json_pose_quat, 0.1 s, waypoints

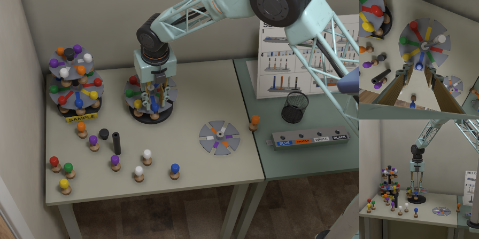R 591 631 918, 0 0 -100, 19 -98 0, 41. Camera -424 761 2296, 55 -12 -82, -15 -99 5
{"arm": {"position": [0.591, 0.631, 0.918], "rotation": [0.001, -0.996, -0.094, 0.001], "gripper": 0.041}}

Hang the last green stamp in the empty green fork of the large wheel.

{"arm": {"position": [0.588, 0.637, 0.922], "rotation": [0.002, -0.995, -0.096, 0.002]}}
